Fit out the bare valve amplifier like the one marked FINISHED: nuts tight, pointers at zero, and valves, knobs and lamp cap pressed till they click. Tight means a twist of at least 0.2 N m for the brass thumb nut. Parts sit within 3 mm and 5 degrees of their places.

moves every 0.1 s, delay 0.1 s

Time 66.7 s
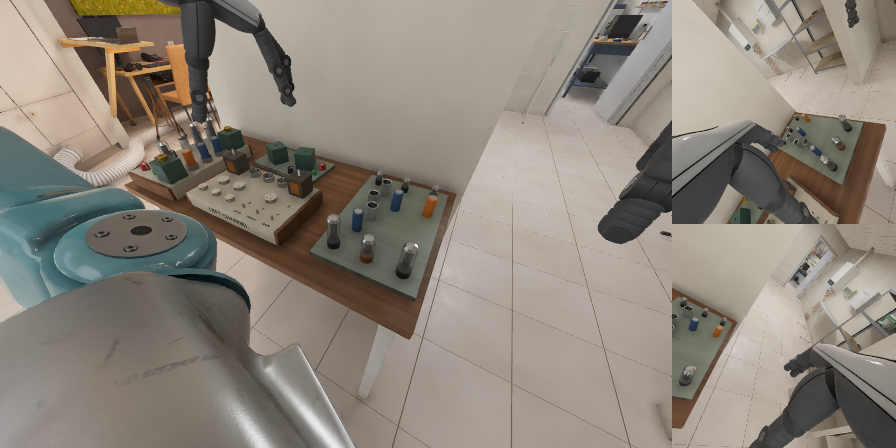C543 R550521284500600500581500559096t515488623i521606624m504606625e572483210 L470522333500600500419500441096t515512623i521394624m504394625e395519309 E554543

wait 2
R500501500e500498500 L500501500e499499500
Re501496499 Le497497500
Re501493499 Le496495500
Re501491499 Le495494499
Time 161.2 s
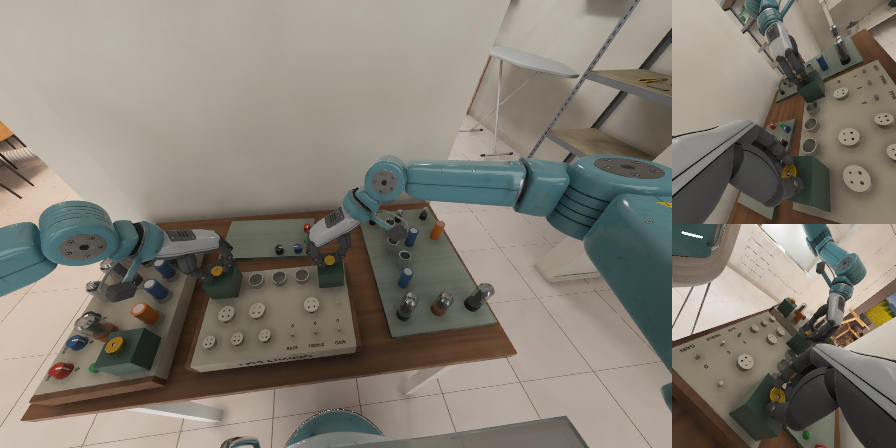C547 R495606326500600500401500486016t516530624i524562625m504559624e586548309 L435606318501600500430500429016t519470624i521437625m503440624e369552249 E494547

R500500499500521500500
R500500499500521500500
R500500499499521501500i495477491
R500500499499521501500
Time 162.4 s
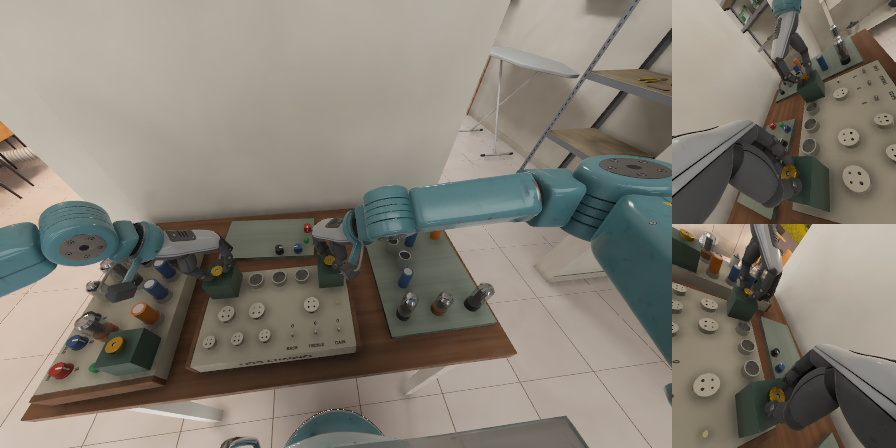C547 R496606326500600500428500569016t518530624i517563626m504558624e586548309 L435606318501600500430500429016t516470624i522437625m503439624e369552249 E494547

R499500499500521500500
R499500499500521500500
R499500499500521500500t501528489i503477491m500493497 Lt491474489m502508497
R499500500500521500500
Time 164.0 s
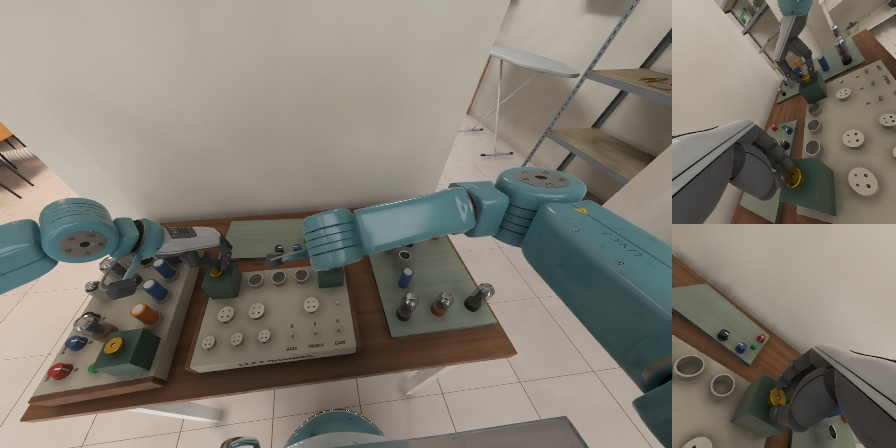C547 R495606325500600500506500600015t511530624i522561625m504559625e566555312 L435605319501600501429501429000t504450617i520442625m505443625e369552249 E494547

R498499499 Lt513488496
Rt512529488 Lt512488495m500513494
Lt512487495
hold
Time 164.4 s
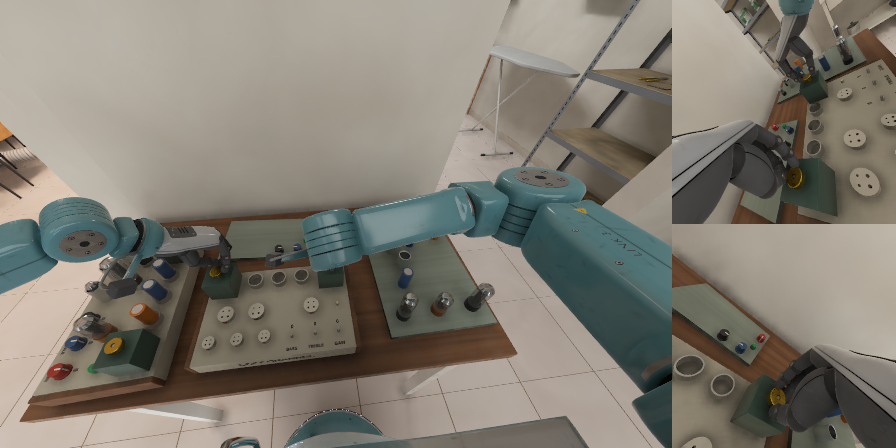C547 R495606325500600500506500600016t511529624i522562625m504559624e566555312 L435605320501600501430501429000t505449618i528446625m505444626e369552249 E494547

Li492516493m500513494
R499500499t513530488 L499500499500500500500m500514494
hold
Lt513486494i492517492
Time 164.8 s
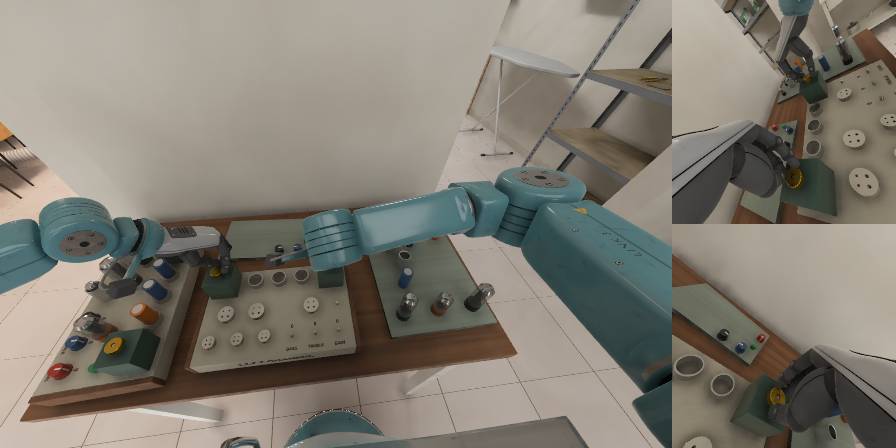C547 R495606325500600500506500600016t513529624i522562626m504558624e566555312 L436605320501600502429502429000t506449618i526448624m504444627e369552250 E494547

Lt510488495i494513494
Lt509487494m500515492
Li496511495
Rt510529488i498476490 L492504501i501513493
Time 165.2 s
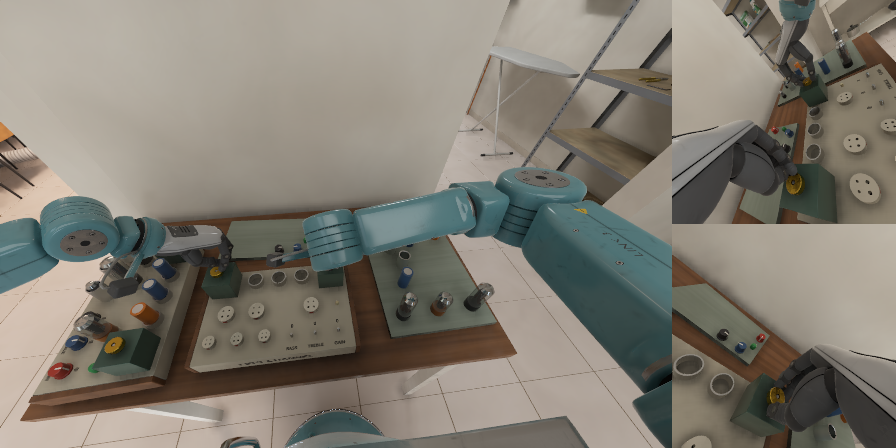C547 R495606326500600500506500600016t515530624i522563626m504558624e566555313 L437604320502600502429503430000t509448618i519451623m504443627e369552250 E494547

hold
Rt508525491i499479492m501495498 Lt510487493i502512494m504514493
Rt504511497i501491497m500498499 Lt509494497i502507497m503510495
Rt499500500i501500500m500501500 Lt506512503i502492502m501498498
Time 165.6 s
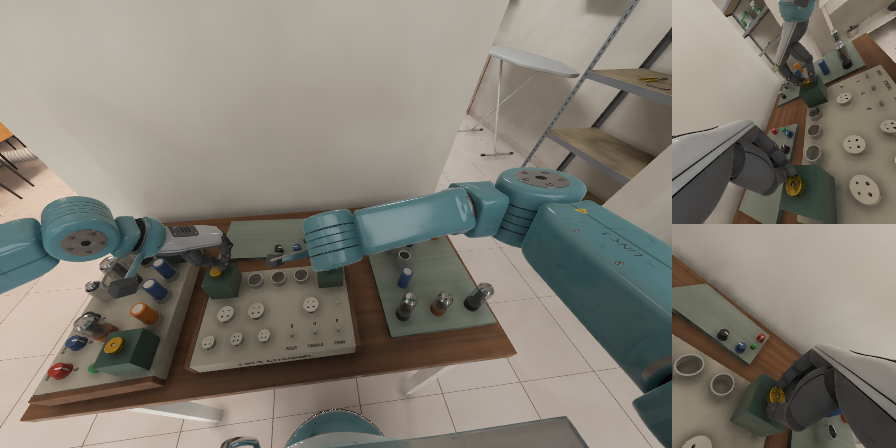C547 R495606326500600500506500600016t516529624i520563626m504558624e566555312 L437604320502600502429503430000t508448619i519452623m502444627e369552250 E494547

Rt499499500i500501500 Lt504528505i502479503m500489498
Rt500498500i500502500m500502500 Lt504530505i502479503
Rt501498500i500502500m500502500 Lt503527504i501474502m501486500
Rt501496500i500504500m500505500 Lt502524503i501489500
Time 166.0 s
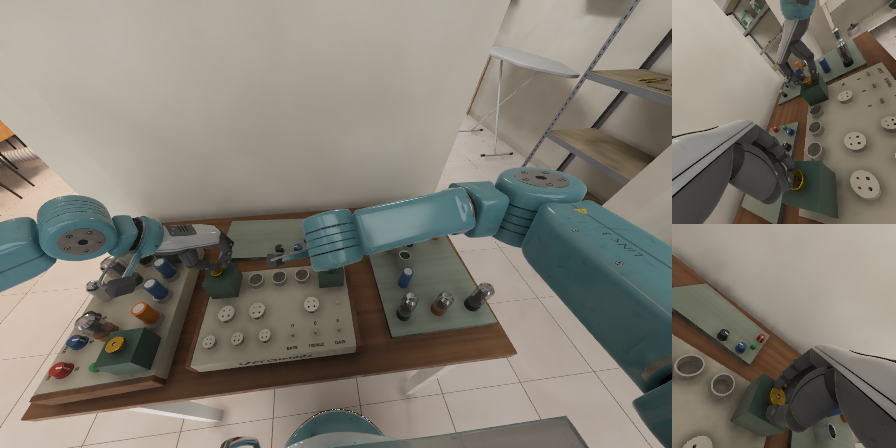C547 R496606326500600500506500600020t514527624i522565626m504560625e566555313 L436604320502600502429503429010t513461620i521437625m503436625e369552250 E494547

Rt501492500i499507500m500512500 Lt502524504i500496500
Rt500494500m500512500 Lt502526504i500502500
Rt500497500m500507500 Lt503527505i499503500
Ri500501499 Lt503529505
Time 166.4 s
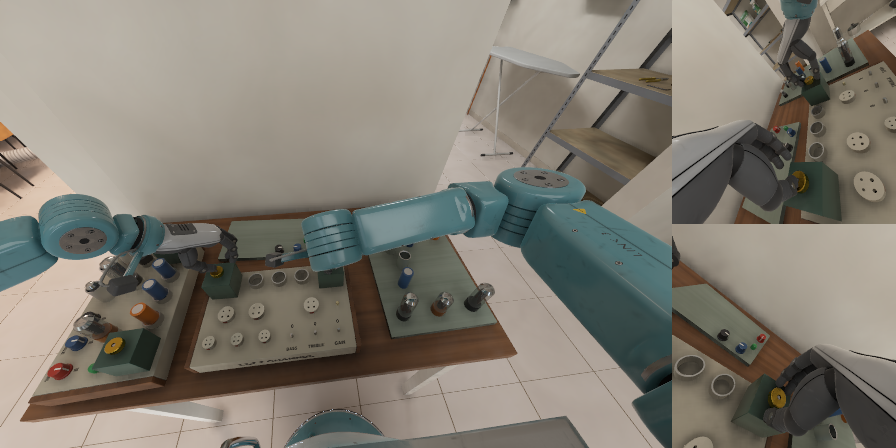C547 R495606325500600500506500600036t515521624i521572626m504572625e566555312 L436604321502600502429503429025t515467620i522427626m504428625e369552250 E494547

Rt500501500 Lt503530505
R499499499500499500500 L495507494498498501500t504531504
R499499500500485500500 L495509492497485501500t504532503
R498499500500467500500 L494511490496468501500t504533502e501515493
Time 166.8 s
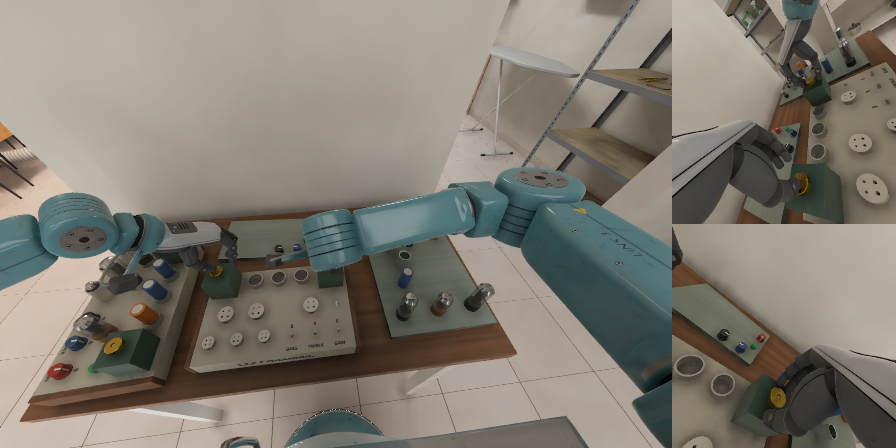C547 R495606325499600500504500600036t515521624i521572625m504573625e568554312 L436603321502600503431503427025t515468623i521428626m504427625e369552250 E494547

R499499499500455500500 L495512489496455501500t504535502e504528495
R499499499500449500500 L497512490497448500500t506536501e511532507
R500499500501456500500 L499511491499454499500t509538501
R500499500501476501500 L501511492499474499500t511538500
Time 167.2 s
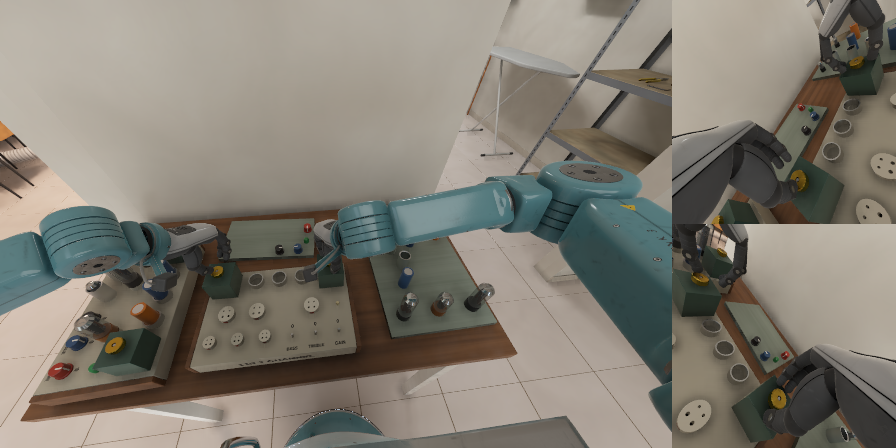C547 R495606326500600500450500587036t515521624i521572625m504572625e580550310 L435603320500600501479501402027t511470623i521428626m504427625e371560251 E494547

Lt499492500
L499500500t496477501
Lt495476501
R501500500 Lt498486499
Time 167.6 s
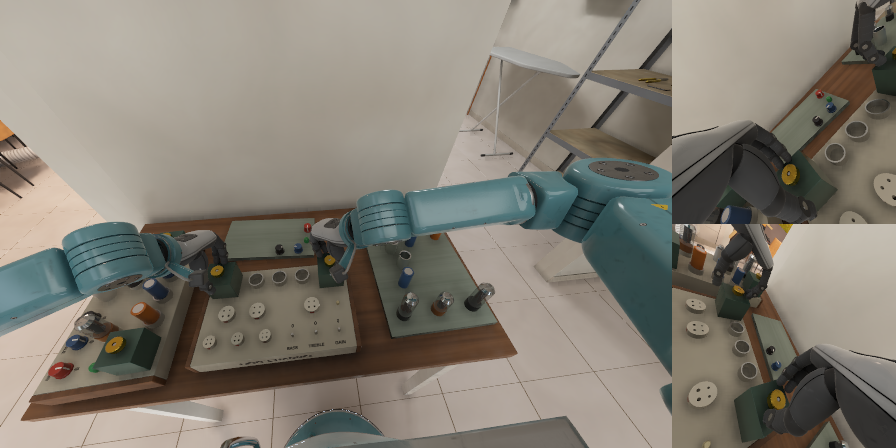C547 R495606326500600501433499574036t515521624i521572625m504572625e585549309 L435606318501600500501500400045t517488625i521428626m504427625e374564253 E494547

Lt499494499
Rt500505500i500496500m501496500 Li500506500m500505500
R501501499499499500500 L500500501500499501500t500496500
Rm500496500 Lt500496500i500506500m500505500
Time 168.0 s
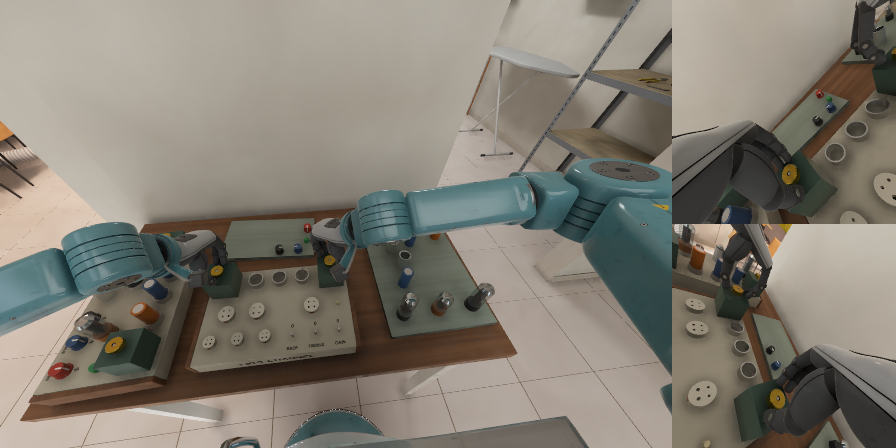C547 R495606326500600501433499574035t515522624i521572625m504572625e585549309 L435606318501600500501500400035t515478624i521429626m504428625e373564253 E494547

R501501499t500504500i500496500m500496500 Lt500495500i500506500m500505500
Rt500504500i500496500m500496500 Lt500495500i500506500m500505500
Rt500504500m500496500 Lt500495500i500506500m500505500
Rt500504500i500496500m500496500 Lt499500500i500501500m500506500
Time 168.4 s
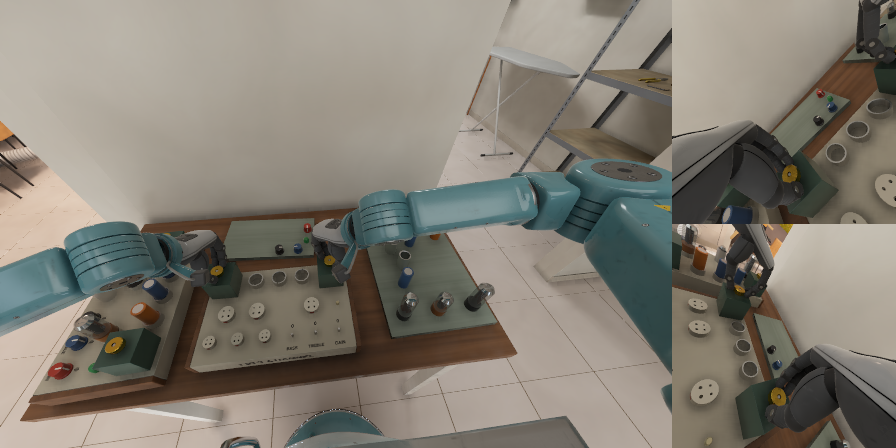C547 R495606325500600500433500574024t515528624i521566625m504566625e586549309 L435606319500600500502500400023t516474625i521437626m504435626e374564254 E494547

Rt500499500i500501500m500496500 Lm500505500
Rm500496501 Lm500506500
Rt500505499i500496499m500499500 L500501499t501488497i499510497m500503498
Rt501517495i499489497m500497498 Lt502478494i499516495m500505497
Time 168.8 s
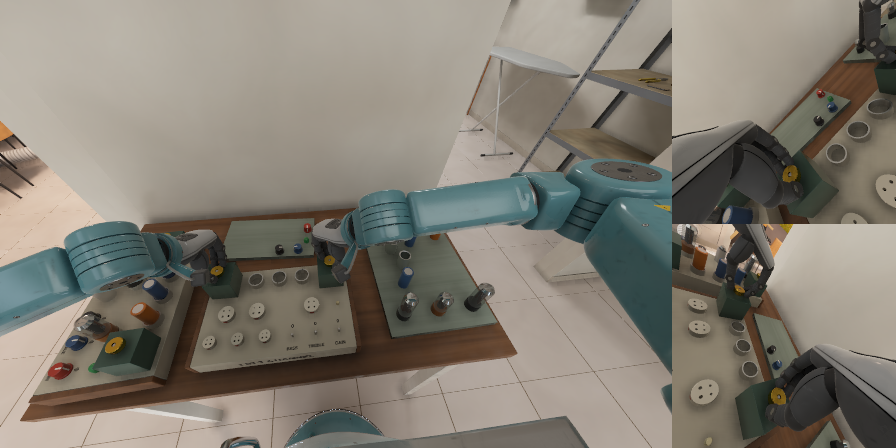C547 R495606325500600500433500574022t515528625i521567625m504563626e586549309 L435606319500600500502500400021t515474625i521437626m504440626e374564254 E494547

Rt502520494i499487497m500496497 Lt503473491i499519493m501507496
Rt502519494m500495498 Lt502476492
Rt502520494i500487496m500494498 Lt502479493i499516494m501507497
R501501500t502521493i500486495m501493497
hold
Rt502522492i499485495
Ri498485495
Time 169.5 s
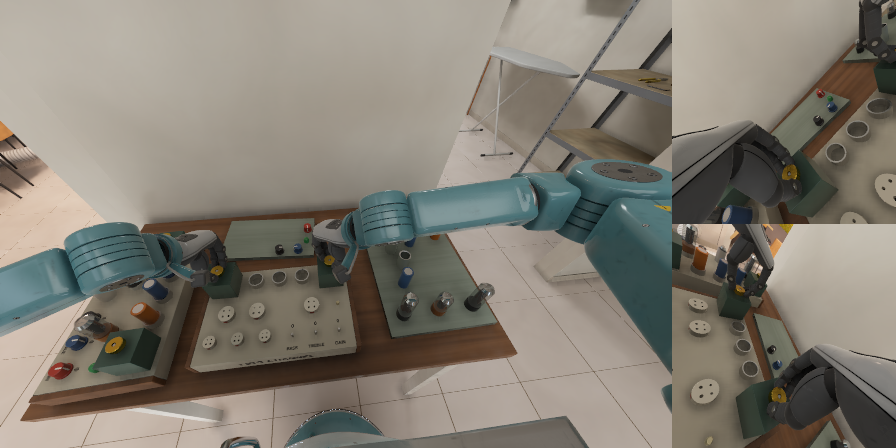C547 R496606325499600500433500574017t515531624i521564625m505563625e586549309 L435606319500600500502500400017t515471624i522439626m504440625e374564254 E494547

Rt502523492
Rt503526490i498483494m500492497
R501501500500506499500t503528489i499481493m500491497 L500500500500506500500
R501501501500512499500e492500503 L500500500500512500500
R501501501500515500500m500491496 L500500500500515500500
R501501501500516500500 L500500500500516500500t502478493i498517494
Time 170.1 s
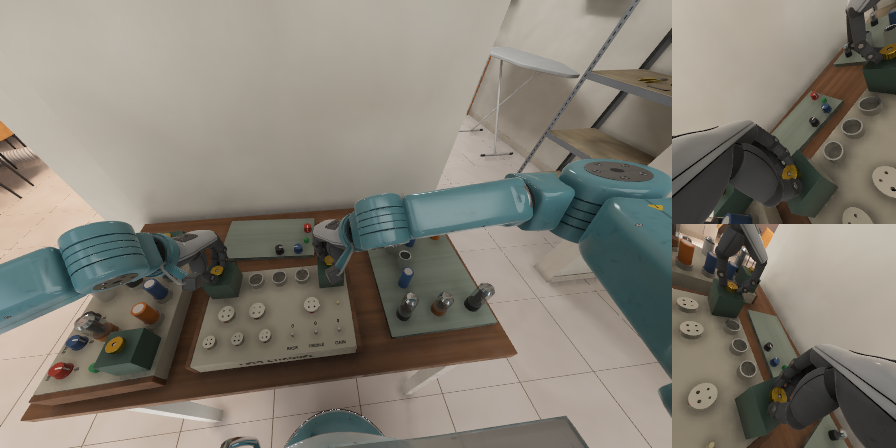C547 R496606325500600500441500581017t514531624i523564625m504563625e584550309 L435606319500600500491500400017t517471624i522438626m504440625e373563252 E494547

R501501501500516500500 L500500500500516500500t501475491i498519492m500508496
R501501501500516499500 L500500500500516500500t500472490i498521492m500508496
R501501501500516499500t508528489 L501500500500516500500t499471489i498523491m500508496
R501500501500516500500 L501500500500515500500t497472489
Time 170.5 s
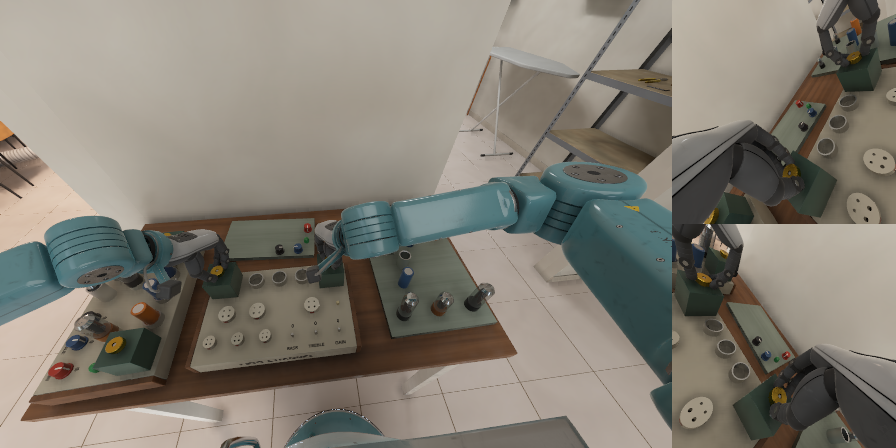C547 R496606325500600500460500592016t511532624i523563625m504562624e580551311 L435606319500600500469500405015t520470624i523438626m504442624e371560249 E494547

R500500500500513500500 L500500500500512500500
R500500500500508500500t510528489i497481493m501493498e492499502 L500500500500508500500
R500500500500506500500 L500500501500506500500
R500500500500506500500t512528488 L500500501500506500500t494473489m502508496
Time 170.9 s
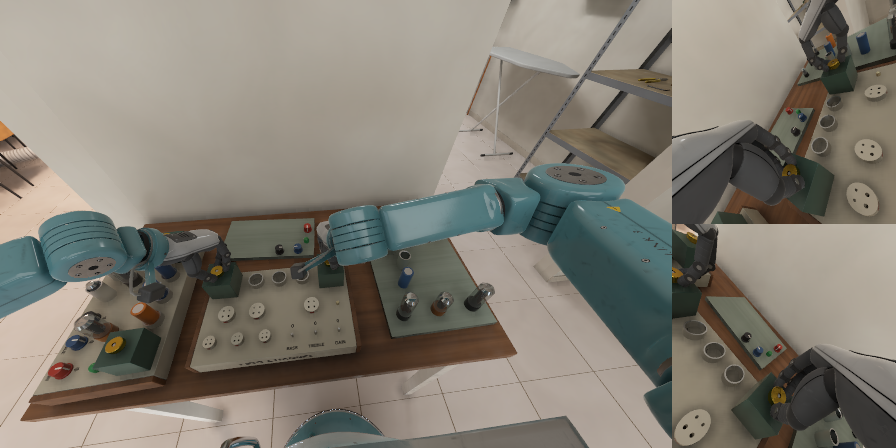C547 R496606325500600500476500597015t510532624i523564625m504562625e575552312 L435606319500600500454500411014t521469624i525440626m503441624e370559248 E494547

R500501500500506499500 L500500501500506500500
R500501500500505500500 L500500500500506500500
R500501500500505500500t513527489i497480492m500492497 L499500500500506500500
R500500501500506500500 L498500501500505500500
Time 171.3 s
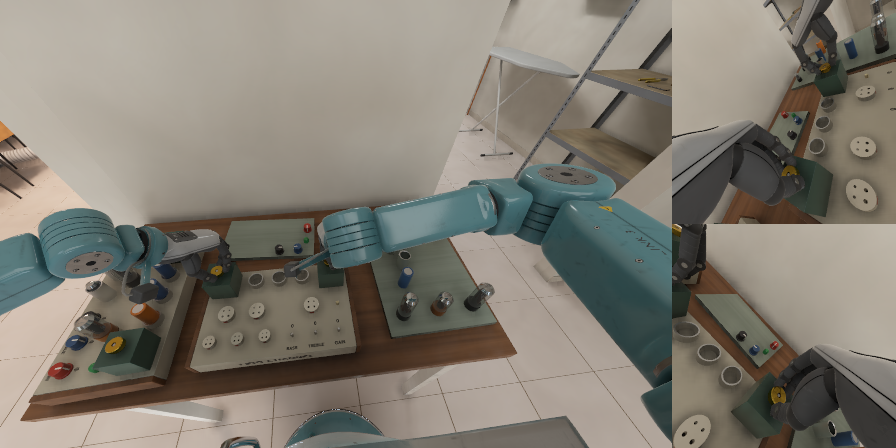C547 R496606325500600500482500598015t510533623i523564625m504562625e573553312 L435606318500600500448500415014t521469624i524441626m504440625e370558248 E494547

R500501501500506499500t514527489 L498500501500505501500t492473489i496519491m501510495
R500501500500506500500 L498500501500505501500
R500501500500506500500 L498500501500506500500
R500501500499506500500 L497500502500506500500
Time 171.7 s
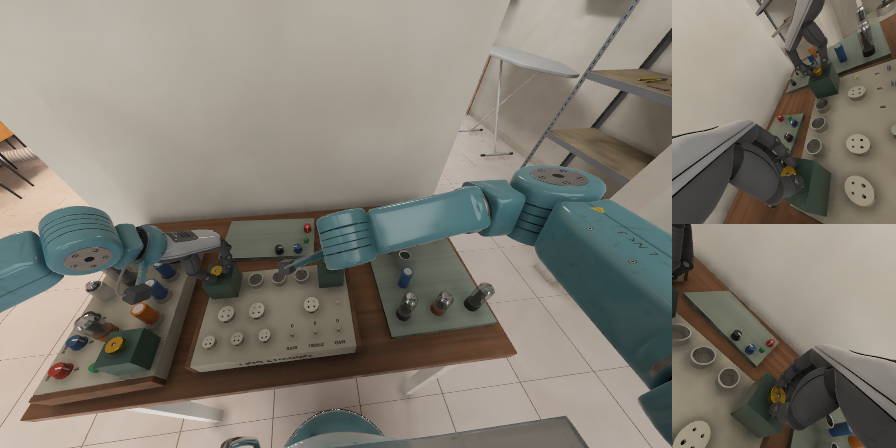C547 R496606325500600500490500599016t512532624i521565625m504561625e571554312 L435606318500600500442500419013t520469624i524443625m504439625e370558248 E494547

R500501500499506499500t513528488m500494498 L497500502500505501500t492474489i496516493m501513495
R500501500500506500500 L497500502500505501500
R500501500500506500500 L497500502500505500500
R499500500500499500500 L499500501500499500500
